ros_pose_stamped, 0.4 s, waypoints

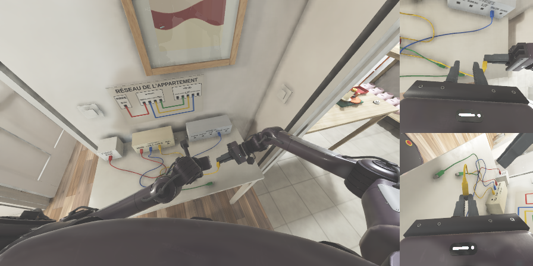R 443 -67 116, -23 81 -53, 24 58 78, 7. L 389 25 182, 51 -16 -84, 22 -93 31, 30. Base. Head 5 52. Camera 130 6 739, 61 5 -79, 9 -100 0
right_pose: {position: {x: 0.4435, y: -0.0670, z: 0.1156}, orientation: {x: -0.055, y: -0.874, z: -0.455, w: 0.161}}
right_gripper: {position: 0.0067}
left_pose: {position: {x: 0.3891, y: 0.0248, z: 0.1825}, orientation: {x: 0.949, y: 0.146, z: 0.252, w: 0.124}}
left_gripper: {position: 0.0297}
base: {forward: 0.0000, left: 0.0000, turn_left: 0.000}
head: {pan: 0.087, tilt: 0.907}

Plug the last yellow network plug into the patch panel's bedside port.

right_pose: {position: {x: 0.4426, y: -0.0565, z: 0.1273}, orientation: {x: 0.035, y: -0.832, z: -0.538, w: 0.132}}
right_gripper: {position: 0.0000}
left_pose: {position: {x: 0.3869, y: -0.0328, z: 0.1736}, orientation: {x: 0.943, y: 0.149, z: 0.248, w: 0.162}}
base: {forward: 0.0000, left: -0.0001, turn_left: 0.000}
head: {pan: 0.085, tilt: 0.907}
